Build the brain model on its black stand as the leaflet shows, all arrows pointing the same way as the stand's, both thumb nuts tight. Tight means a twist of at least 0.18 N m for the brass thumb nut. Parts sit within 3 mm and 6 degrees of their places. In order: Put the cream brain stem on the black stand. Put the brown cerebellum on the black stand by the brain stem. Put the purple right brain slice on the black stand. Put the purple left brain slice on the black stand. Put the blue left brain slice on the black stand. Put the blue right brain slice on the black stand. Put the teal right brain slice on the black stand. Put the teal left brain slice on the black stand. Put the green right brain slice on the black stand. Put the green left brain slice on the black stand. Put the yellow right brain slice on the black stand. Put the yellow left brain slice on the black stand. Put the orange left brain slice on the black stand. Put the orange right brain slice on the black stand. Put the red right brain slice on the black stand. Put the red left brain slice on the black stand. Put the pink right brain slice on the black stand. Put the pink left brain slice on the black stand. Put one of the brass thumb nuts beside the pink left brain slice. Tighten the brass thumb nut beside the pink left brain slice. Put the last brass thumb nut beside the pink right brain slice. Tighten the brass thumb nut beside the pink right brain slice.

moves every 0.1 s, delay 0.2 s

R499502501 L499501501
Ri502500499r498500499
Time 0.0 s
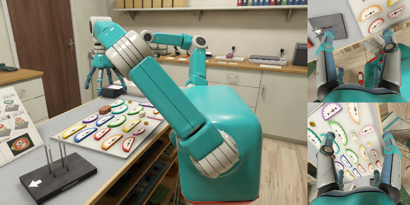C520 R492574554500600500491500400126t500427623i572500623m500572623r428500623e563533564 L455559450500600499510501600126t500573623i573500623m500427623r427500623e485521386

Ri509500496r491500496
R499501500i512500494r488500494
Ri520500488r480500488
L499502500
Ri513500490r487500490
Ri506500495r494500495
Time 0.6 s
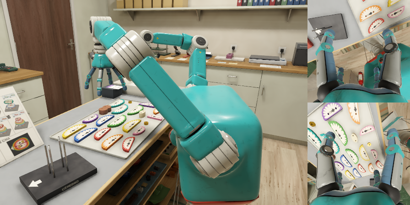C520 R492574554500600500491500400126t500427623i584500618m500572623r416500618e563533563 L455559450500600499510501600126t500573623i573500623m500427623r427500623e485521386

hold
Ri503500498r497500498
R500500501i501500499r499500499 L499500501
R500495501i501500499r499500499e502491497 L500495501e496499499
R500489500e503482495 L501489501e494495498
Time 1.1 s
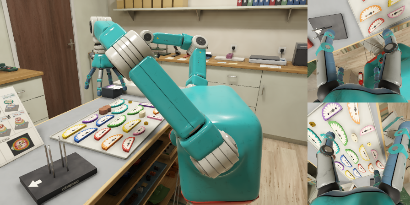C520 R492574554500600500491500400126t500427623i596500609m500572623r404500609e563533563 L455560450500600499510501600126t500573623i573500623m500427623r427500623e485521386

R499484500e502476495 L500483500e495489499
R499480500e502474496 L499479500e497486501
R499476501500500500500e502473495 L499476501e498484502
R499475501e502473495 L499475501e499484503
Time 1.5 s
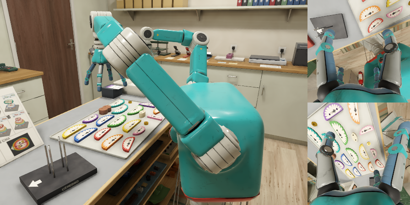C520 R492568554500600500491500400126t500427623i595500610m500572623r405500610e563527562 L455554450500600499510501600126t500573623i573500623m500427623r427500623e484518386

R499478500e502474496 L499478500e499483502
R499481500e501475497 L499481501e499483501
R499481501e501476497 L499482501e500483501
R499481501e501477497 L499481501e500483501
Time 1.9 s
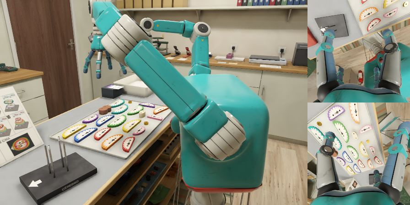C520 R493557554500600500491500400126t500427623i595500610m500572623r405500610e564515560 L455543450500600499510501600126t500573623i573500623m500427623r427500623e483511387

R499482501e501477497 L499482500e500483501
R498482501e501477497 L498482500e500483501
R498483501e500478498 L498482501e500483501
R499482500e501477498 L498482501e499483501
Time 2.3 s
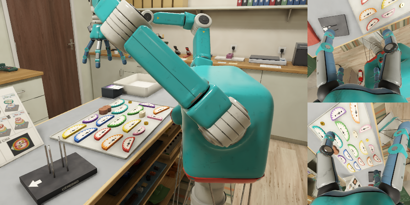C520 R493548554500600500491500400126t500427623i595500610m500572623r405500610e564504558 L455534450500600499510501600126t500573623i573500623m500427623r427500623e483503387

R499481500e501476497 L499481501e499483501
R499481500e500476497 L499481501e500482501
R498481501e500476497 L499481501e500482501
R498481501e500476497 L498481501e499483501
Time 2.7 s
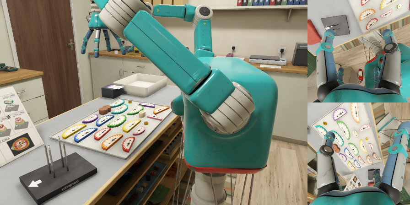C520 R493540554500600500490500400126t500427623i595500610m500572623r405500610e564494557 L455525450500600499510501600126t500573623i573500623m500427623r427500623e483496388

R498482501e500476497 L498482501e499483501
R499483501e500476497 L498484500e498484500
R499487501e500478498 L499487500e496485498
R499493501e500484498 L499492501e496491499
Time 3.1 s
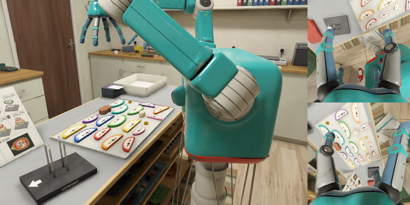C520 R492531554500600500491500400126t500427623i595500610m500572623r405500610e564484556 L455516450500600499510501600126t500573623i573500623m500427623r427500623e483488388

Re500492498
L498502501
R498501500
hold
